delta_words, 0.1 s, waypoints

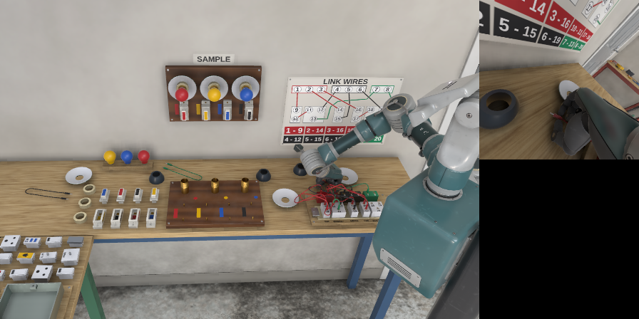R 364 1070 1197, 3 99 13, 84 -10 53, 2, tips 17 34 106, 18 59 108, 6 44 74, -10 40 66, -21 39 60. Base. Camera 1916, 2 63 78, 100 -3 0

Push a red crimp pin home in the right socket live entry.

R up 1 tipnear 1 tipright 1 close 1t500503501i501494500m500500500r500500500l500500499 B500501501
